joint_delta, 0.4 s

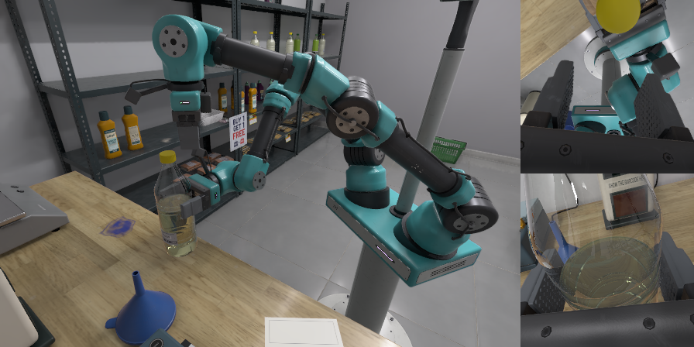R joints -21 48 99 -9 -47 -13, 789 31 153, 87 49 0, 49 -87 -1, 79. L joints -27 57 28 -18 104 -166, 739 40 316, 0 0 -100, -19 -98 0, 58. Camera 795 612 520, -32 -83 -46, -94 35 2

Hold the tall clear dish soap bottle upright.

R477474569533455478494 L500500501500500500500
